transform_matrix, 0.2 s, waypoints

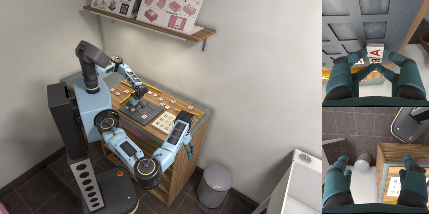R 392 -344 163, 0 0 -100, -50 86 0, 112, tips 19 -66 131, 19 66 131, -19 66 131, -19 -66 131. L 309 214 51, -24 37 -90, -90 -43 7, 28, tips 18 22 130, 19 -23 131, -19 -6 126, -19 6 126. Base. Camera -15 -844 967, 37 68 -64, 90 -44 5
right matrix: -0.864 -0.503 -0.004 0.392 -0.503 0.864 0.002 -0.344 0.002 0.004 -1.000 0.163; gripper: 0.112; thumb: 0.019 -0.066 0.131; index: 0.019 0.066 0.131; middle: -0.019 0.066 0.131; ring: -0.019 -0.066 0.131
left matrix: 0.357 -0.902 -0.242 0.309 -0.826 -0.426 0.370 0.214 -0.437 0.067 -0.897 0.051; gripper: 0.028; thumb: 0.018 0.022 0.130; index: 0.019 -0.023 0.131; middle: -0.019 -0.006 0.126; ring: -0.019 0.006 0.126
base: 0.000 0.000 0.000

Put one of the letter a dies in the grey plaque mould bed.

right matrix: -0.865 -0.503 -0.003 0.392 -0.503 0.865 0.001 -0.343 0.002 0.003 -1.000 0.163
left matrix: 0.374 -0.904 -0.205 0.308 -0.828 -0.425 0.366 0.214 -0.418 0.033 -0.908 0.049; gripper: 0.034; thumb: 0.018 0.025 0.130; index: 0.019 -0.027 0.131; middle: -0.019 -0.010 0.126; ring: -0.019 0.010 0.126
